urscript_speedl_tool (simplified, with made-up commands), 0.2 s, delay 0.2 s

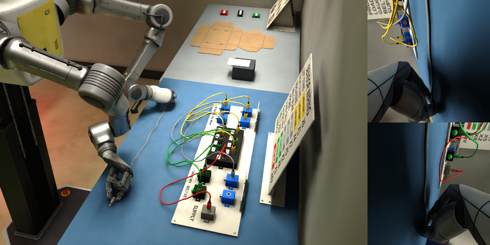R -222 915 891, -21 50 -84, 97 0 -24, 0, tips 17 39 135, 17 62 137, 7 47 75, -11 44 67. L -62 915 1513, 22 49 84, -97 0 25, 0, tips 17 -38 134, 17 -62 136, 7 -47 75, -11 -43 67. Base. Camera 926, 0 57 82, 100 -1 0

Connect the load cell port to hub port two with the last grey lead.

right: speedl(in_tool([-0.036, 0.005, -0.024, -0.01, 0.05, 0.01]), a=5)
right: rq_move(255)
right: set_thumb([0.000, 0.000, 0.000])
right: set_index([0.000, 0.000, 0.000])
right: set_middle([0.000, 0.000, -0.007])
right: set_ring([0.000, 0.003, -0.007])
left: speedl(in_tool([-0.036, -0.002, -0.028, 0.00, 0.06, 0.00]), a=5)
left: rq_move(255)
left: set_thumb([0.000, 0.000, 0.000])
left: set_index([0.000, 0.000, 0.000])
left: set_middle([0.000, 0.000, -0.005])
left: set_ring([0.000, -0.003, -0.005])
set_base([0.000, 0.000, 0.00])
